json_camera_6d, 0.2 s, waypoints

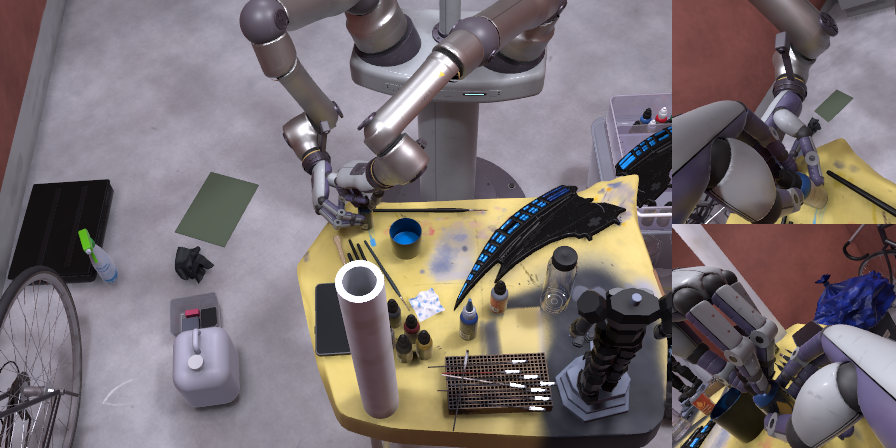R 57 -26 1681, 87 48 -13, -48 73 -49, 23, tips 17 31 136, 24 71 138, 6 70 137, -11 27 70. L 58 -50 1645, 11 57 81, 83 39 -39, 15, tips 17 -32 136, 24 -65 138, 5 -62 137, -11 -29 83. Camera 1423, -11 -56 -82
{"right": {"position": [0.057, -0.026, 1.681], "rotation": [0.142, -0.490, -0.860, -0.478, 0.727, -0.493], "gripper": 0.023, "thumb": [0.017, 0.031, 0.136], "index": [0.024, 0.071, 0.138], "middle": [0.006, 0.070, 0.137], "ring": [-0.011, 0.027, 0.070]}, "left": {"position": [0.058, -0.050, 1.645], "rotation": [0.539, -0.723, 0.433, 0.835, 0.391, -0.387], "gripper": 0.015, "thumb": [0.017, -0.032, 0.136], "index": [0.024, -0.065, 0.138], "middle": [0.005, -0.062, 0.137], "ring": [-0.011, -0.029, 0.083]}}

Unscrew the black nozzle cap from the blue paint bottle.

{"right": {"position": [0.057, -0.026, 1.681], "rotation": [0.141, -0.488, -0.862, -0.478, 0.729, -0.491], "gripper": 0.009, "thumb": [0.019, 0.065, 0.123], "index": [0.022, 0.051, 0.131], "middle": [0.005, 0.052, 0.129], "ring": [-0.011, 0.027, 0.070]}, "left": {"position": [0.058, -0.049, 1.645], "rotation": [0.539, -0.723, 0.433, 0.835, 0.390, -0.387], "gripper": 0.001, "thumb": [0.019, -0.057, 0.128], "index": [0.023, -0.050, 0.132], "middle": [0.005, -0.050, 0.132], "ring": [-0.011, -0.027, 0.075]}}
